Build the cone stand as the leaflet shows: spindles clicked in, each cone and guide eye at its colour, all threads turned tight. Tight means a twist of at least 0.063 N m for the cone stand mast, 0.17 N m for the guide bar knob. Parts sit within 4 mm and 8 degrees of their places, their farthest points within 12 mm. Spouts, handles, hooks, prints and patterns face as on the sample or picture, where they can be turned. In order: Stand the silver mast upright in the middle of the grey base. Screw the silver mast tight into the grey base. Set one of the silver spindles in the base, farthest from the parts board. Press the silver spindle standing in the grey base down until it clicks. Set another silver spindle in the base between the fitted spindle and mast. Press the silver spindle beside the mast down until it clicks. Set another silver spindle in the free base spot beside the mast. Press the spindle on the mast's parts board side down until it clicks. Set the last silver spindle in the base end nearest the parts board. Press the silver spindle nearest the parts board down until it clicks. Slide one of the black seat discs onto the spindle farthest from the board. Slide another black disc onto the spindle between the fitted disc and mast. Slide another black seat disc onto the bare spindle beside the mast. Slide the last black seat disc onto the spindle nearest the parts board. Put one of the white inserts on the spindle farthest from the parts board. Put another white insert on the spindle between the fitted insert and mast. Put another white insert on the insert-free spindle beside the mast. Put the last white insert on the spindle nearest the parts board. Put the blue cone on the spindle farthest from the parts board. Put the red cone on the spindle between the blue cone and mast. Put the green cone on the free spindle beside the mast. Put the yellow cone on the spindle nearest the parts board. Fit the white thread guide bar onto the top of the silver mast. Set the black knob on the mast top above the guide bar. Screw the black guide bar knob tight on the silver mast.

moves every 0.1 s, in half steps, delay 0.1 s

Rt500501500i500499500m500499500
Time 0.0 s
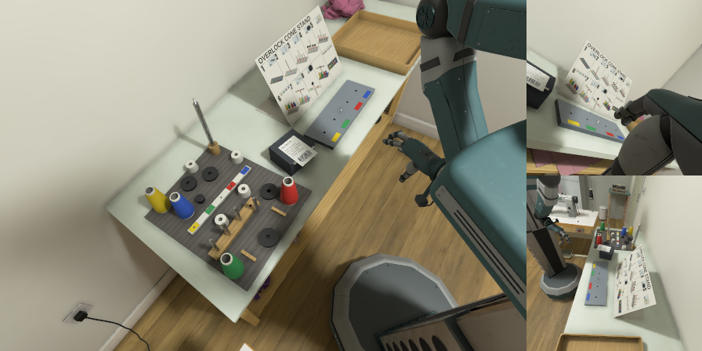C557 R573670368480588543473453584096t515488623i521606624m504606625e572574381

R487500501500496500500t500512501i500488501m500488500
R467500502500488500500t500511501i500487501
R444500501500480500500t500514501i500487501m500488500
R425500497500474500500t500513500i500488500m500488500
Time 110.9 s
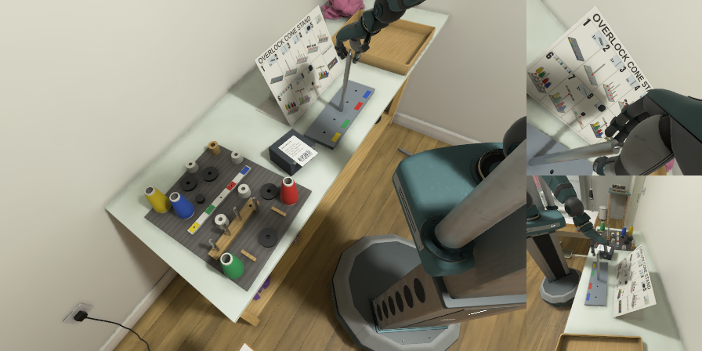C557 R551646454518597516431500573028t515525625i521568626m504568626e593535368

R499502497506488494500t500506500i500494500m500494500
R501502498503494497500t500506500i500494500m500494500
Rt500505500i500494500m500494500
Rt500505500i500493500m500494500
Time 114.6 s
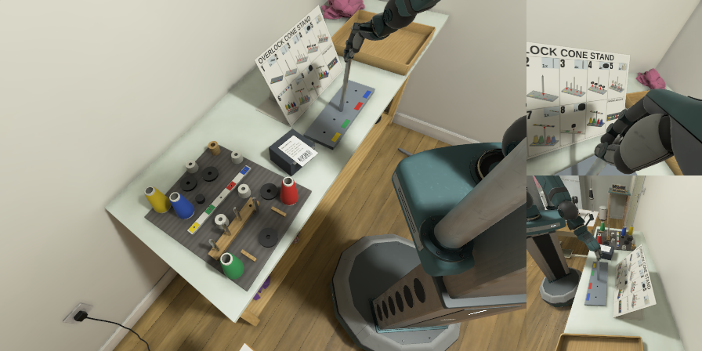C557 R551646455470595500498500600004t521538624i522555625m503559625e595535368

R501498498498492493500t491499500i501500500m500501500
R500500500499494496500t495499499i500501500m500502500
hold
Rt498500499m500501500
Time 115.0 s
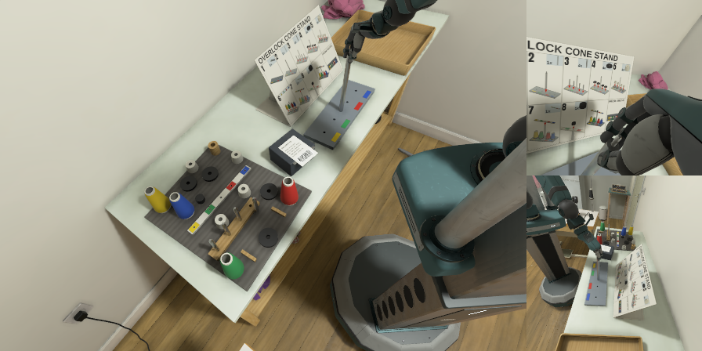C557 R551646455474596499494500600011t513533624i523557625m503561626e595535368

Rt499496499i500507499m500504499
Rt501491500i500512500m500507500
R501500498t502492500i498512500m501506500
Rt503496501i498506501
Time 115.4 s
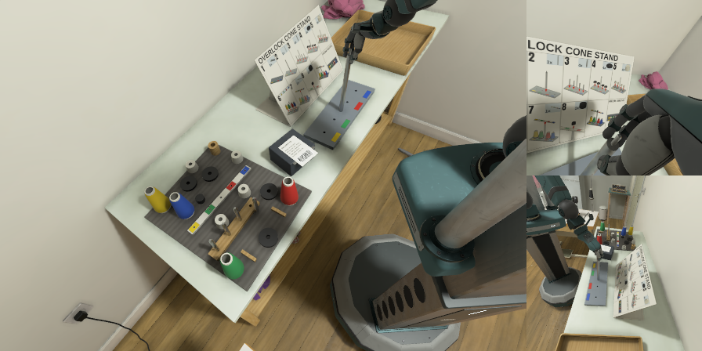C557 R551646455474596499494500600024t512527623i523566625m503567625e595535368

hold
Ri499499501
Ri500499500
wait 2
R500480500
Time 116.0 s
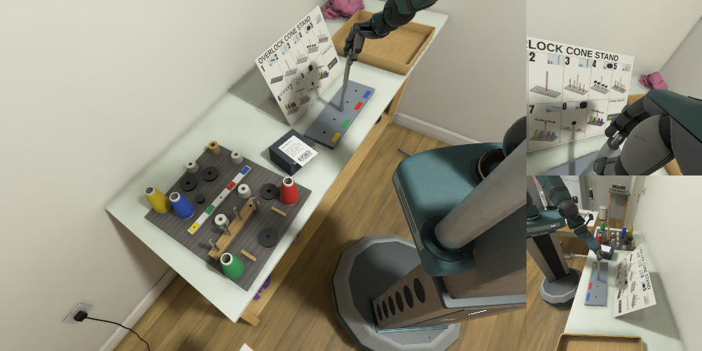C557 R551646454474596499494500600028t515525624i521569626m504569626e595535368

R500460500t500501500i500499500m500499500
R501438498t501505499i500496499m500498499
R499426497t500503500i500497500m500497500
R494430492501496498500t501506499i500496499m500497499
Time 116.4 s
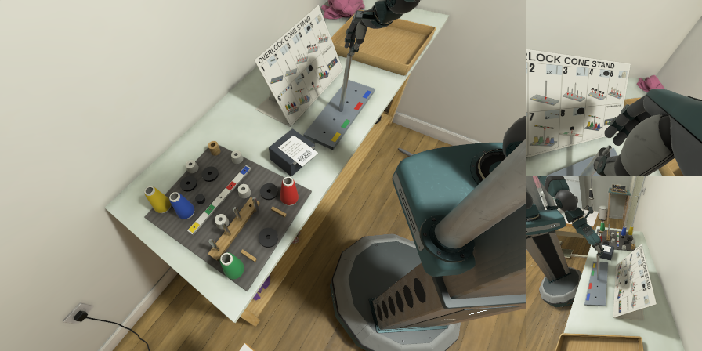C557 R551636454474596499494500600024t515527624i521566625m504567625e597532364

R485444482499492497500t500500501i500499500m500498500
R471462467499488497500t500505499i500497499m500498499
R459476452501484496500t500499500i500501500m500501500
R449494434501478496500t500499500m500500501
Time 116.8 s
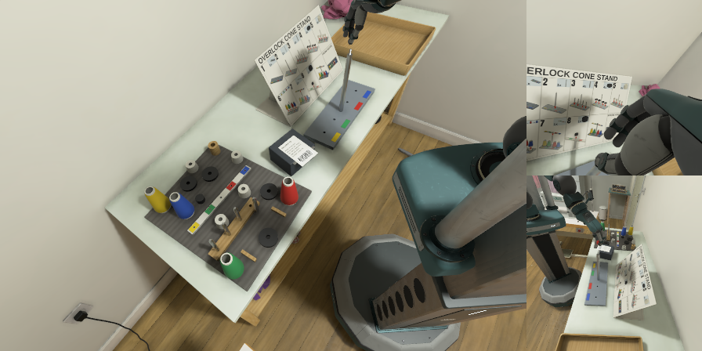C557 R547625449476597497487500599018t515531624i521564625m504565625e599529355

R440508422502474494500i500502501
R434520420502472494500
R432530420502472494500
R433532418502470494500
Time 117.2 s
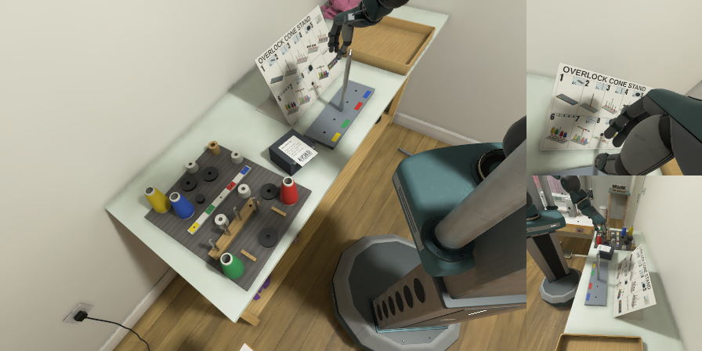C557 R535627433480598494468499595021t515529624i521566625m504565626e598527349

R433532418502470494500
R434534416501470496500
R433534418503470497500
R434534416503470497500
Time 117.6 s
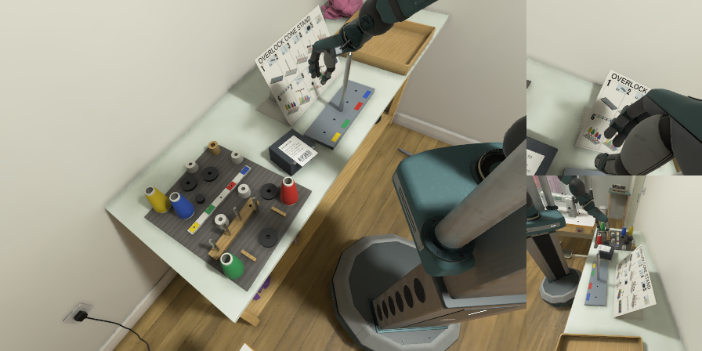C557 R522635416486599493447499585021t515529624i521566625m504565626e595528348

R434534416501470496500
R434534416504468495500
R434534416503468497500
R434534414503470497500
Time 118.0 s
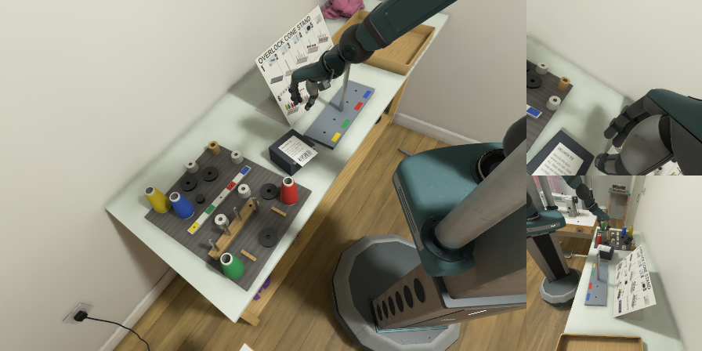C557 R508642399491599493429499570021t515529624i521566625m504565626e588529347

R434534414503470497500
R434534416503468497500
R434532416503470497500
R434534414505470498500
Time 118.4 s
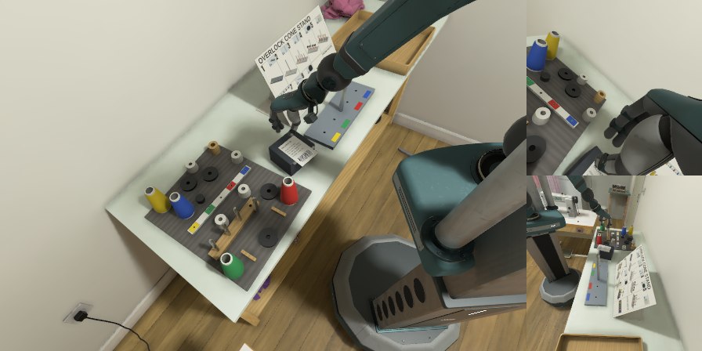C557 R495649381496600494415500552021t515529624i521566625m504565626e579532346

R434534414504470499500
R436538415504472499500
R439544418503474499500
R442552423503476499500
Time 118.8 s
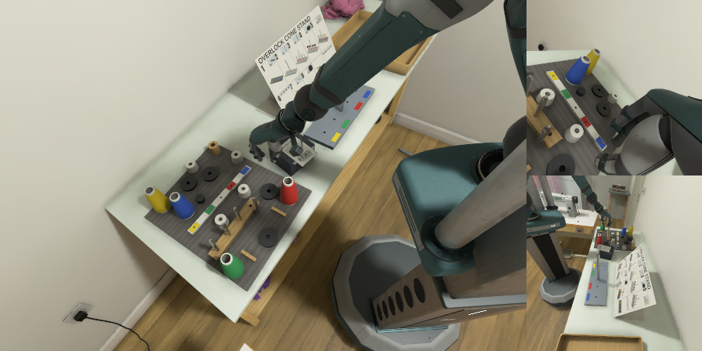C557 R482657364499600497405500532021t515529624i521566625m504565626e567537344

R448560429504478499500
R459564446503482499500
R473562461502488501500
R484552478
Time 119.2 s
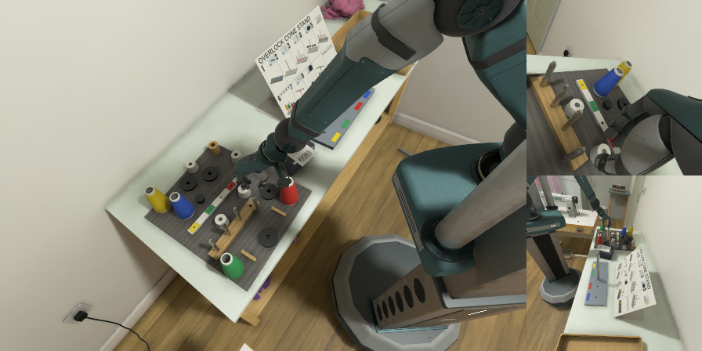C557 R472670351501600500402501518021t515529624i521566625m504565626e554546341

R493540489499498502500
R498522495
hold
R501500498500500500500
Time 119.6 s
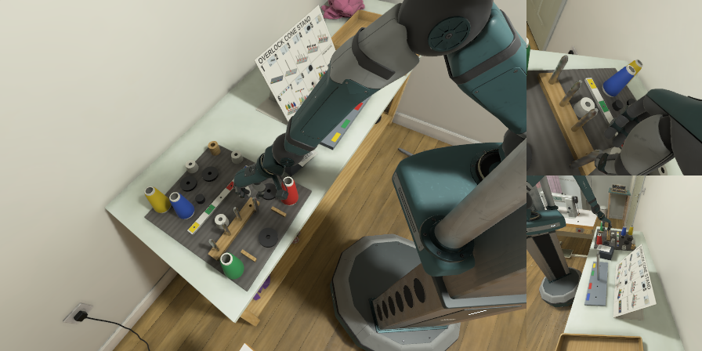C557 R470678349500600500401500516021t515529624i521566625m504565626e548552340

hold
R500502500
R502514501
R502528501
R502540501
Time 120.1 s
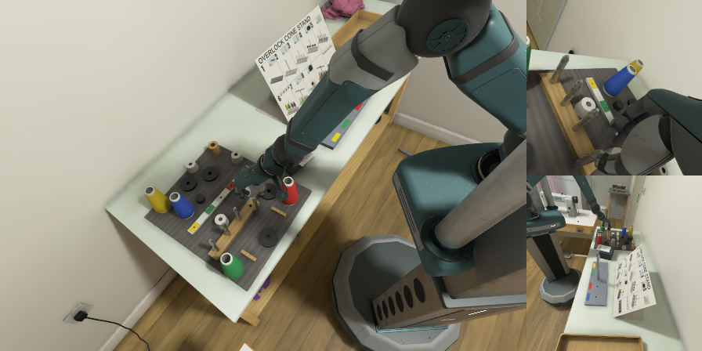C557 R470679349500600500401500516021t515529624i521566625m504565626e548553340

R500546500
R500550500
R500548500
R502542501
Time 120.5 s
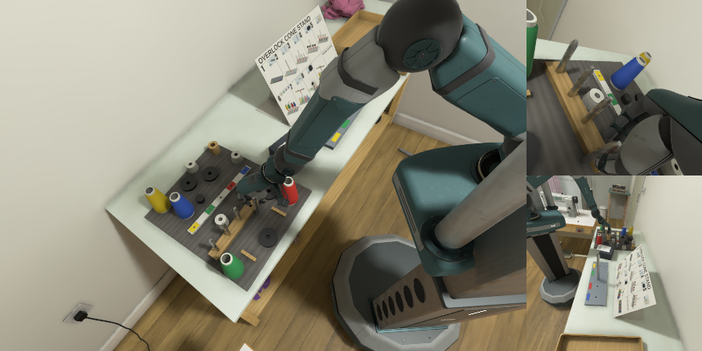C557 R470689349500600500401500516021t515529624i521566625m504565626e543560341

R500530500
R500516500
hold
hold
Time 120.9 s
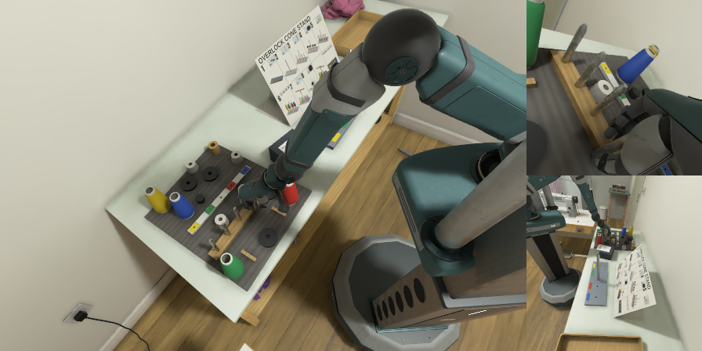C557 R470696349500600500401500516021t515529624i521566625m504565626e539565342

Rt500504500i500495500m500494499
hold
Rt500504500i500495500m500494500
Rt500504500i500494500m500495500
